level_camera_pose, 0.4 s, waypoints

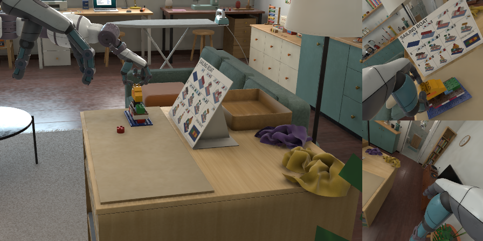R -259 251 953, -1 100 0, 100 1 -1, 119, tips 21 -14 152, 30 130 154, 6 130 155. L -185 583 2023, -2 100 -1, -96 -2 -27, 14, tips 24 -34 133, 26 -80 136, 9 -56 78. Base. Camera 736, 1 35 94, 100 -2 0
R435563488499600500600501499119t500500500i500500500m500500500 L454646756498600499404498473014t500500500i500500500m500500500 B500500500

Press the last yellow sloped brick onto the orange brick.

L454646755498600499404498474000t501486494i502515493m500501501
